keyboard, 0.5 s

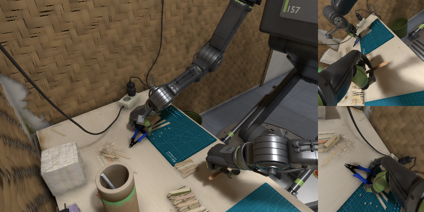R -91 577 635, 4 100 7, -83 -1 55, 52, tips 14 12 124, 24 78 125, 6 80 125, -10 41 57, -22 42 51. L 171 540 400, -1 100 3, 63 4 -78, 0, tips 17 -34 107, 19 -54 108, 6 -44 64, -10 -42 57, -21 -41 52. Camera 600, -2 58 81, 100 3 0

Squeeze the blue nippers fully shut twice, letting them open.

R> r2 i1 l1 x1 L> x1
